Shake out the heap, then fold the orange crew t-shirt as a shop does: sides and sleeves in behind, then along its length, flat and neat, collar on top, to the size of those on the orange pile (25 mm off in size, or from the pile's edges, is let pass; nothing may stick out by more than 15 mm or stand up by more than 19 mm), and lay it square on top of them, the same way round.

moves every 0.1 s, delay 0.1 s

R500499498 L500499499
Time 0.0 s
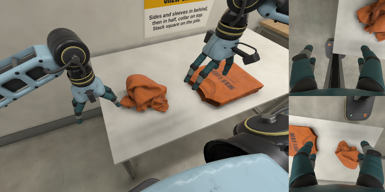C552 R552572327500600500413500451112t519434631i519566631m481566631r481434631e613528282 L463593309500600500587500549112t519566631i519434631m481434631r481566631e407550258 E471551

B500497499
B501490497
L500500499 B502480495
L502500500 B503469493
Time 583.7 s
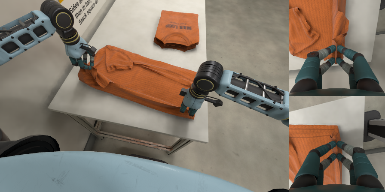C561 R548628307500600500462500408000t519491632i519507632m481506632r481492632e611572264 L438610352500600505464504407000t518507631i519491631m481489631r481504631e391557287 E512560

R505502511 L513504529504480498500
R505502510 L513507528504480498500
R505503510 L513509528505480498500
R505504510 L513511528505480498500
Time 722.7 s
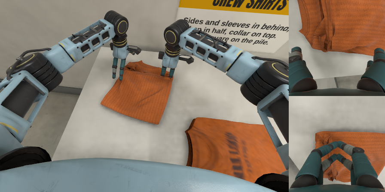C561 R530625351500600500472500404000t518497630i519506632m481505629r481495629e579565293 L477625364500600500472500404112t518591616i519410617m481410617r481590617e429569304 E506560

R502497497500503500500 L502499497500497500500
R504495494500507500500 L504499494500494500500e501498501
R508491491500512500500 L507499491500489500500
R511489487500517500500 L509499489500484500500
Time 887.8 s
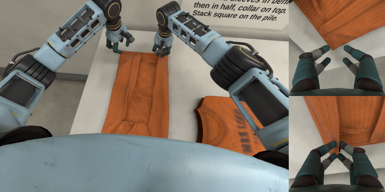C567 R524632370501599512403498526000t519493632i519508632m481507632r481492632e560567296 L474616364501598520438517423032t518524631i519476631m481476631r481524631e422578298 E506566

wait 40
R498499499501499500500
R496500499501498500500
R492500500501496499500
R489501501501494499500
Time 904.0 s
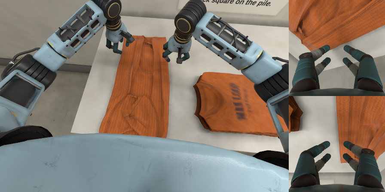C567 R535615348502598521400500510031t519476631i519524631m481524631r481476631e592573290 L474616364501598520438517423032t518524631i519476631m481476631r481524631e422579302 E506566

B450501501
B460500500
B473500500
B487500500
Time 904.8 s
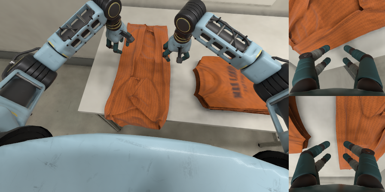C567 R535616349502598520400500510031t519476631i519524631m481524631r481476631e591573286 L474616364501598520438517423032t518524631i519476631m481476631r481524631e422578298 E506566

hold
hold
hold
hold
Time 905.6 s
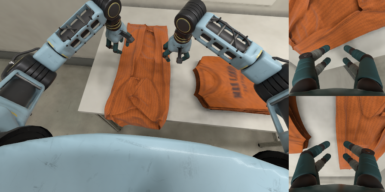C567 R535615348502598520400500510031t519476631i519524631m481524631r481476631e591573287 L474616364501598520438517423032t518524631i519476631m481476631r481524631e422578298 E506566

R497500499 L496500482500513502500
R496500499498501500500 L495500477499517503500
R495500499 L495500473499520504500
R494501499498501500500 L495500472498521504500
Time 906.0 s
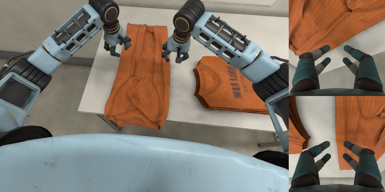C567 R535615348502598519401500510031t519476631i519524631m481524631r481476631e590573287 L473616358502598520428515433032t518524631i519476631m481476631r481524631e418579296 E506566

R495502499 L496500472499522504500
R495502499498501500500 L496500472498521504500
R495502498 L497500473499521504500
R494502498498501500500 L497500473498521503500
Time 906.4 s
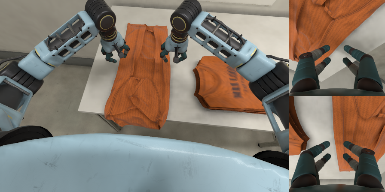C567 R533616348502599517401500511031t519476631i519524631m481524631r481476631e588573288 L472616350502598519413511452032t518524631i519476631m481476631r481524631e413579293 E506566

R494502499 L498501473498521503500
R494502499498501500500 L498501473498521504500
R494503499 L499500473499521504500
R495503498498501500500 L499500474499522504500
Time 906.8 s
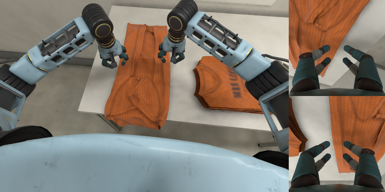C567 R531617348502599515401501512031t519476631i519524631m481524631r481476631e586573289 L471616341502599517404507475032t518524631i519476631m481476631r481524631e408579290 E506566

R495503498498501500500 L499500474499522504500
R494503498 L499501474498521504500
R493503499498500500500 L500501474498521504500
R493503499498500500500 L500501474498521504500
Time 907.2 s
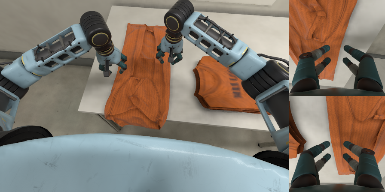C567 R529618348503599512401501513031t519476631i519524631m481524631r481476631e584573290 L471616333502599515400502499032t518524631i519476631m481476631r481524631e404578288 E506566

R494503499498501500500 L501501475499521503500
R494504499498501500500 L501502475498521503500
R494504499498501500500 L502502475498521503500
R493504499498501500500 L502503475498521503500
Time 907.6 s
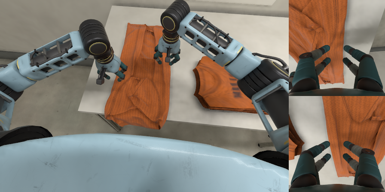C567 R526620348503599510401502514031t519476631i519524631m481524631r481476631e581573291 L471617324502599514403499523032t518524631i519476631m481476631r481524631e402577286 E506566

R493504499498501500500 L503504475498521503500
R493505499498501499500 L504505475498521503500
R493505499498501499500 L504506475498521503500
R492505499 L505507476498521503500
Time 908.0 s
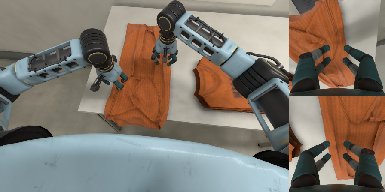C567 R524621348504600507401503515031t519476631i519524631m481524631r481476631e578574292 L472618316502599511411496546032t518524631i519476631m481476631r481524631e400577285 E506566

R492506499498501500500 L505508476498521503500
R492506498498501500500 L506509476498521503500
R492507498498502500500 L506509476498521503500
R493507498 L507510476498521503500
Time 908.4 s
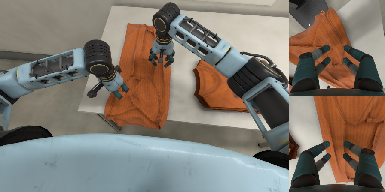C567 R521623348504600504401504516031t519476631i519524631m481524631r481476631e575574292 L473621309500600509425494566032t518524631i519476631m481476631r481524631e400577284 E506566

R492507499498501500500 L508510477498521502500
R492507499498501499500 L508511477498522502500
R492507499498501499500 L509511477498522503500
R492507499498501499500 L508511478498521503500
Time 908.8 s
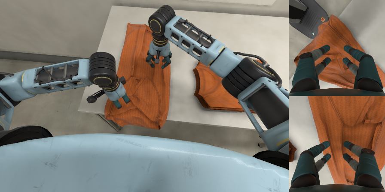C567 R518626348505600502402505517031t519476631i519524631m481524631r481476631e571574293 L476625301500600507444494583032t518524631i519476631m481476631r481524631e401579284 E506566

R493506499498501500500 L508509481498518502500
R494505499 L506507485499514502500
L504504490
hold
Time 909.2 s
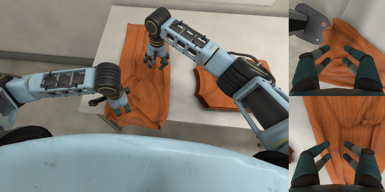C567 R516628348505600499402505518031t519476631i519524631m481524631r481476631e567574293 L478628295498600506462494592032t518524631i519476631m481476631r481524631e403581285 E506566

hold
hold
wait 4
R502499498
hold
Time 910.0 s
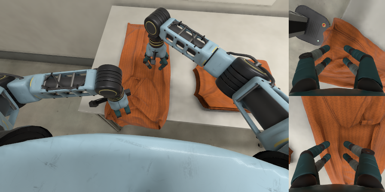C567 R516628348505600500402505518031t519476631i519524631m481524631r481476631e567574293 L478628295498600505463494593032t518524631i519476631m481476631r481524631e404581285 E506566

hold
hold
hold
R500508500 L500508497
R500516500 L500516496500501500500
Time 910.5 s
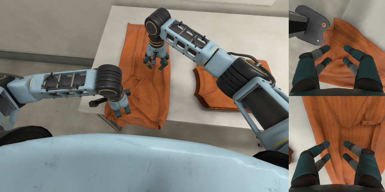C567 R516628348505600500402505518031t519476631i519524631m481524631r481476631e567574293 L478628295498600506463494593032t518524631i519476631m481476631r481524631e404581285 E506566

R500523500500501500500 L499524494
R501525499 L498526494
R501524499 L498524495
R501520499 L499519497
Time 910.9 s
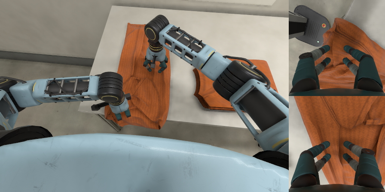C567 R516636348505600499402505519031t519476631i519524631m481524631r481476631e566576292 L478636293498600505464494593032t518524631i519476631m481476631r481524631e403583283 E506566

R500513499 L500513498
R501508499 L500508499
hold
hold
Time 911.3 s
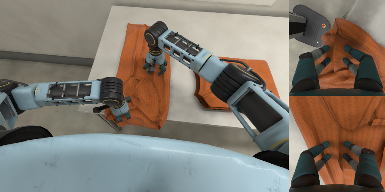C567 R516641348505600499402505519031t519476631i519524631m481524631r481476631e564578292 L477641293498600505464494593032t518524631i519476631m481476631r481524631e403584281 E506566

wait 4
R501500498t500505500i500495500m500495500r500505500 Lt500495500i500505500m500505500r500496500
R501500498500499500500 L501500499500499500500
Rm500495500 Lt500495500i500505500m500505500r500496500
Rt500505500i500495500m500495500r500505500 Lt500495500i500505500m500505500r500496500
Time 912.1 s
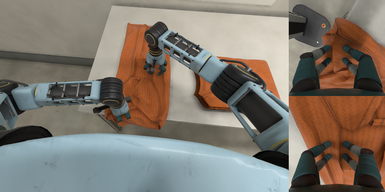C567 R516641348505600499402505519025t519479631i519521631m481521631r481479631e564578292 L477641293498600505464494593026t518521631i519479631m481479631r481522631e403584281 E506566

Rm500495500r500505500 Lt500495500i500505500m500505500r500496500
Rt500505500i500496500m500495500 L500499499t500495500i500505500m500505500r500496500
Rt500505500i500496500m500495500r500505500 Lt500495500i500505500m500505500r500496500
Rt500505500i500496500m500495500r500505500 Lt500495500i500505500m500505500r500496500
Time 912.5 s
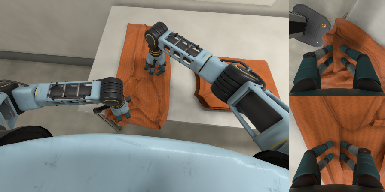C567 R516641348505600499402505518016t519484631i519516631m481516631r481484631e564578292 L477641293498600505463494593015t518515631i519484631m481484631r481517631e403584281 E506566

Rt500505500i500496500m500495500r500505500 Lt500495500i500505500m500505500r500496500
Rt500505500i500496500m500495500r500505500 Lt500494500i500505500m500505500r500496500
Rt500505500i500496500m500494500r500505500 Lt500494500i500505500m500505500r500495500
Rt500505500i500495500m500494500r500505500 Lt500494500i500505500m500505500r500495500
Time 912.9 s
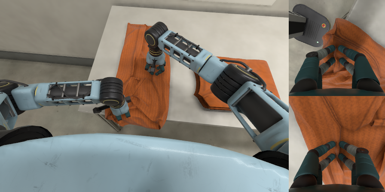C567 R516641348505600499402505518005t519490631i519512631m481510631r481489631e564578292 L477641293498600505463494593003t518509631i519490631m481489631r481513631e403584281 E506566

Rt500505500i500495500m500494500r500505500 Lt500494500i500505500m500505500r500495500
Rt500506500i500495500m500493499r500506500 Lt500493499i500507499m500505500r500495500
Rt500506499i500493499m500492498r500507499 Lt500497499i500503499m500506500r500495500
Rt500502499i500497499m500496498r500508499 Lm500507499r500494499
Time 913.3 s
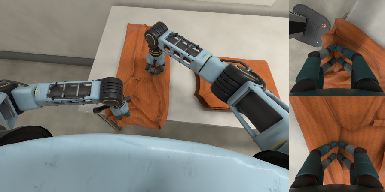C567 R516641348505600499402505518001t519494632i519511632m481508633r481491632e564578292 L477641293498600505463494593000t518506633i519490633m481493632r481510632e403584281 E506566

Rt500511495i500484493m500484492r500515493 L501500499m500503499r500492499
Rt500518490i500473485m500472484r500526485 Lt500491496i500512495m500510495r500490496
Rt500524485i500465477m500463475r500534476 Lt500483492i500523489m500522488r500479489
Lt500477487i500533480m500533479r500470480
Lt500476485i500535477m500535476r500467477
Lm500534476
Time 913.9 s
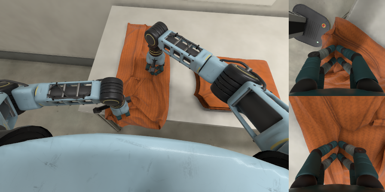C567 R516641348505600499402505518000t519494632i519510632m481508633r481493633e564578292 L477641293498600505463494593000t518505633i519491632m481493633r481508632e403584281 E506566

hold
R501499499
R501497499 L500498499r500468478
R501494499 L501495499
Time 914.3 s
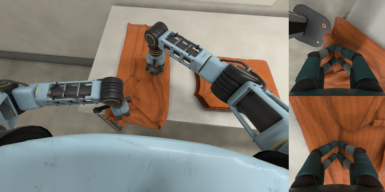C567 R516641348505600499402505518000t519494632i519510632m481508633r481493633e564578292 L477641293498600505463495593000t518504631i519490633m481493633r481507632e403584282 E506566

R500491499 L502492499
R499487499 L503489499
R498485499 L504489499
R497485499 L505488500499500501500
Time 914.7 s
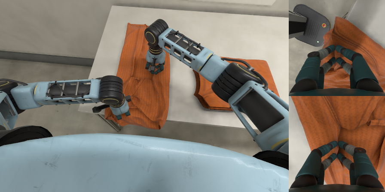C567 R516638348505600499402505518000t519494632i519510632m481508633r481493633e565578292 L478638293498600505463494593000t519504631i519490633m481493633r481507631e403583282 E506566

R494486500500499499500 L507490501498500503500
R493487500500498498500 L508490501497500505500t500478487
R492489500500497497500 L509493500497500505500r500470480
R493492499 L507494500497500505500
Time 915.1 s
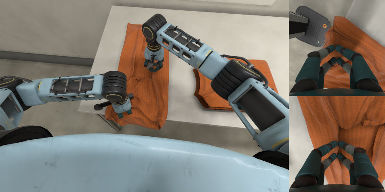C567 R514633348507600499402507517000t519494632i519510632m481508633r481493633e564576293 L480635293495600503463495593000t519503631i519489633m481493633r481506631e406584284 E506566

R495494499 L505496499
hold
L502499499
hold
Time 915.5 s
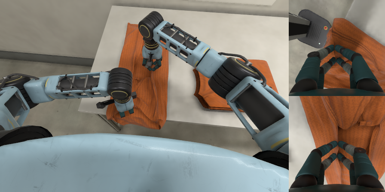C567 R512632348508600500402508515000t519494632i519510632m481508633r481493633e562574293 L481634293492600501464496593000t520502630i519488633m481493633r481506631e410585287 E506566

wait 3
R498502499500499500500 L502501499500501500500
R496504499 L504503499500502499500
R493507500499498499500r500533477 L506505498500503498500
R492510500 L507507498500504497500
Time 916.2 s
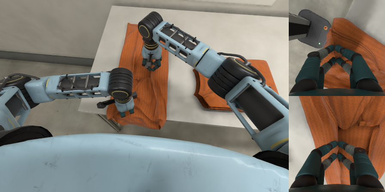C567 R512632348508600500401508515000t519494632i519510632m481508633r481493633e561574294 L482634294492600501464496593000t520502630i519488633m481493633r481506631e410585287 E506566

R492513500500498500500 L507509497501504496500
R494514499500498500500 L506510497502504496500
R496513499 L505510497502503496500
R498510499 L503508498502503497500
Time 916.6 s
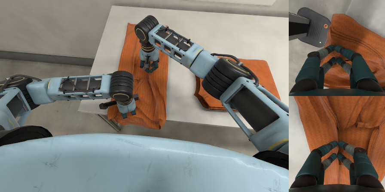C567 R509636349509600499401509512000t519494632i519510632m481508633r481493633e556575293 L484637293496600502468497595000t520502630i519488633m481493633r481506631e411586286 E506566

R499506499501499500500 L502505499
R500503499 L501502499
hold
hold
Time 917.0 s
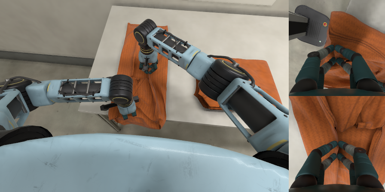C567 R508639349509600499401509511000t519494632i519510632m481507633r481493633e555575293 L485639293498600503471496596000t520502630i519488633m481493633r481506631e410586286 E506566

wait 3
R499499499500500502500t499524486i500466478m500465476 L501500497t499480488m500534477r500471481
R498499499500500503500t500515491i500476485m500475484r500523485 L502500495500499500500t499489493i500527484m500524485r500481488
R497499499t500497497i500496495m500497495r500502495 L502500494t499507499i500506494m500502495r500501497
R497499499t500484499i500511499m500514498r500486499 L502500494t499520501i500491498m500486498r500515500
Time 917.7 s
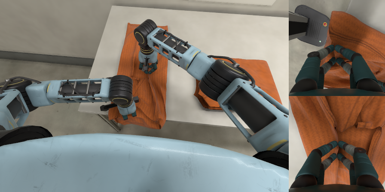C567 R508639349508600499401508511000t519494632i519510632m481507633r481493632e555575293 L485639292499600504470496595000t520502630i519488633m481493633r481506631e410586285 E506566

R497499499t500482500i500514500m500517499r500484499 L502500494t499521502i500487499m500483499r500518501
R496499499t500484501i500515501m500517500r500484501 L502500494t499517501i500486500m500483500r500517501
R496499499t500494500i500507500m500508500r500492500 L502500494t500506500i500493500m500492500r500508500
R496498499t500499500m500502500r500498500 L503499494t500501500m500498500r500502500
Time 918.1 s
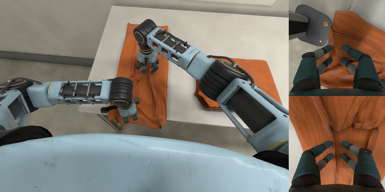C567 R507639349507600499401507511027t519477631i519521631m481521631r481479631e554575293 L485639291499600504470496595027t519523631i519479631m481479631r481521631e410587285 E506566

R497495499500500501500 L503495494500500499500t500499500
R498491499500500502500 L502491494500500498500i500501500
R500483499501502503500 L500483495500498496500t500496499i500507499m500506499r500494499
R504476500503505503500 L498476498500496495500t500499500i500500501m500501500r500499500
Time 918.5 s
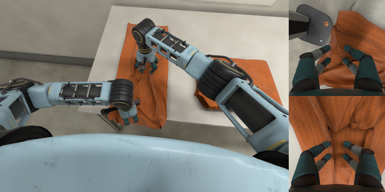C567 R505638349506600499401506511030t519476631i519523631m481523631r481477631e553575293 L486638289500600503470497595030t518524631i519477631m481476631r481524631e410587285 E506566

R511468501504508504500e526495504 L492470506499491494500i500499500
R519465503504512505500e533495503 L485467515499487494500
R530464505504516506500 L476468526498483493500t500501500i500498500
R540467507505519507500 L469472534497480492500m500499500
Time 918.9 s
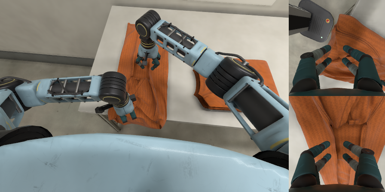C567 R508629350502600503402501519030t519476631i519523631m481523631r481477631e561574294 L484629291506600503462499592028t518522631i519478631m481478631r481522631e405584284 E506566

R548472508505520507500 L463478540497479491500r500501500
R552477508505521507500 L460483543497479491500
R553482508505521507500 L461488542496479491500
R551486507505520507500 L464492539496480491500
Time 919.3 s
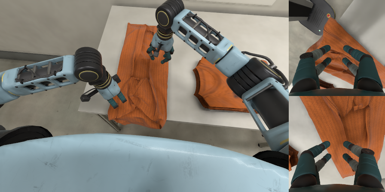C567 R521619353495599509409492540030t519476631i519523631m481523631r481477631e576574292 L473621303515599502442507581030t518523631i519477631m481477631r481523631e392573278 E506566

R544491506504518507500 L471496532496482492500
R534494505503515506500 L479498524497486493500
R521497503 L488499514498491496500
R511498501
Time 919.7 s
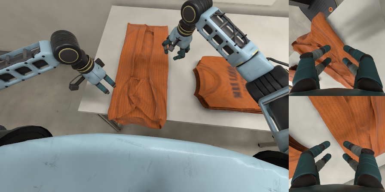C567 R536615355489598516420482558030t519476631i519523631m481523631r481477631e588576287 L462619314524597501428518567030t518523631i519477631m481477631r481523631e385566271 E506566

hold
hold
hold
L507500500500499501500
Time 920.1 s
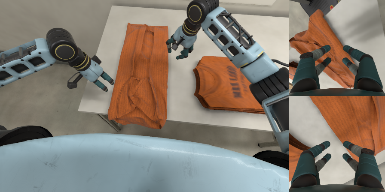C567 R539615356489598517423481560030t519476631i519523631m481523631r481477631e590576286 L461619316526597501426519564030t518523631i519477631m481477631r481523631e385565271 E506566

L515501503499499502500
L526503506499498505500
L535505509499498506500
L540506510499497507500
